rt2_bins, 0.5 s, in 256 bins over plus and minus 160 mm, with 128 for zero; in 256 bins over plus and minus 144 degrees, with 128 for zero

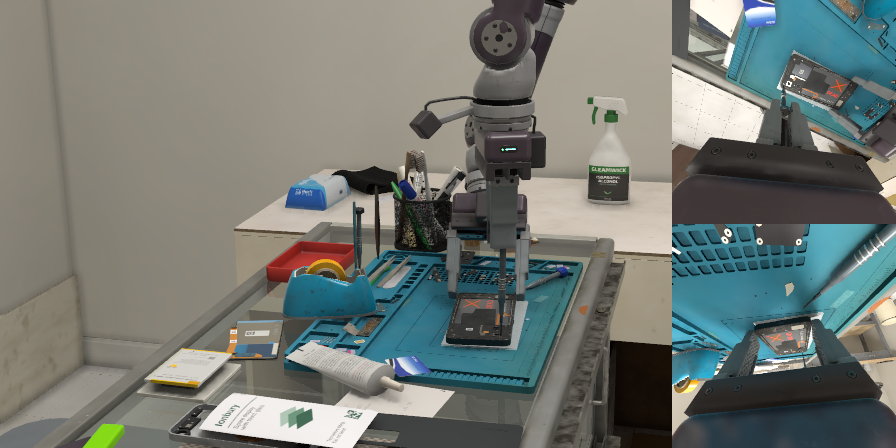R 402 75 25, -8 60 -80, -99 -14 0, 74. L 356 213 138, 0 0 -100, 34 -94 0, 14. Base. Camera 121 1414 486, 33 -91 -26, -94 -33 -3

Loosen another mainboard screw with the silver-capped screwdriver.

0 128 128 128 128 128 128 71 129 128 127 128 128 128 255 128 128 128
